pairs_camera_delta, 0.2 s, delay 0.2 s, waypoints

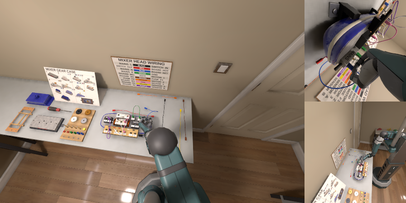R -34 110 890, 31 -72 63, -95 -19 25, 0, tips 18 40 107, 19 51 108, 7 45 63. Base. Head 82 58. Camera 931, 0 -53 -85

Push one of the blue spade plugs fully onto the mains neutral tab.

position x=+2 y=+11 z=+14 rotation rx=-0.8 ry=+0.6 rz=-0.3 thumb thumb_x=+5 thumb_y=+27 thumb_z=-22 index index_x=+7 index_y=-25 index_z=-23 middle middle_x=+0 middle_y=+0 middle_z=+0 | base forward=+0 left=+0 turn_left=+0.0 | head pan=-0.5 tilt=+0.0
